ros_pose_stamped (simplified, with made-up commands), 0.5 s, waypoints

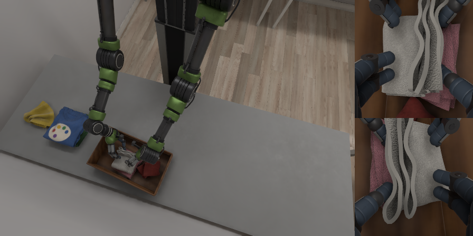R 653 -41 856, 53 52 -67, 80 -3 60, 47, tips 0 -32 146, 12 31 147, -12 31 147. L 657 33 856, 48 -57 -67, -80 3 -60, 46, tips 0 32 146, 12 -31 147, -12 -31 147. Base. Camera 651 310 1835, -31 -13 -94, -39 92 1
right_pose: {position: {x: 0.6529, y: -0.0413, z: 0.8560}, orientation: {x: 0.592, y: 0.696, z: 0.405, w: 0.034}}
right_gripper: {position: 0.0465}
right_thumb: {thumb_x: 0.0000, thumb_y: -0.0325, thumb_z: 0.1455}
right_index: {index_x: 0.0115, index_y: 0.0311, index_z: 0.1466}
right_middle: {middle_x: -0.0115, middle_y: 0.0312, middle_z: 0.1469}
left_pose: {position: {x: 0.6573, y: 0.0327, z: 0.8560}, orientation: {x: -0.565, y: 0.719, z: -0.405, w: 0.015}}
left_gripper: {position: 0.0461}
left_thumb: {thumb_x: 0.0000, thumb_y: 0.0324, thumb_z: 0.1457}
left_index: {index_x: 0.0115, index_y: -0.0309, index_z: 0.1469}
left_middle: {middle_x: -0.0115, middle_y: -0.0308, middle_z: 0.1467}
base: {forward: 0.0000, left: 0.0000, turn_left: 0.000}

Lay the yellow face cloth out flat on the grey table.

right_pose: {position: {x: 0.6581, y: -0.0416, z: 0.8591}, orientation: {x: 0.592, y: 0.696, z: 0.405, w: 0.034}}
right_gripper: {position: 0.0461}
right_thumb: {thumb_x: 0.0000, thumb_y: -0.0321, thumb_z: 0.1455}
right_index: {index_x: 0.0115, index_y: 0.0310, index_z: 0.1467}
right_middle: {middle_x: -0.0115, middle_y: 0.0311, middle_z: 0.1470}
left_pose: {position: {x: 0.6613, y: 0.0323, z: 0.8588}, orientation: {x: -0.565, y: 0.719, z: -0.405, w: 0.015}}
left_gripper: {position: 0.0458}
left_thumb: {thumb_x: 0.0000, thumb_y: 0.0322, thumb_z: 0.1458}
left_index: {index_x: 0.0115, index_y: -0.0316, index_z: 0.1468}
left_middle: {middle_x: -0.0115, middle_y: -0.0307, middle_z: 0.1468}
base: {forward: 0.0000, left: 0.0001, turn_left: 0.000}
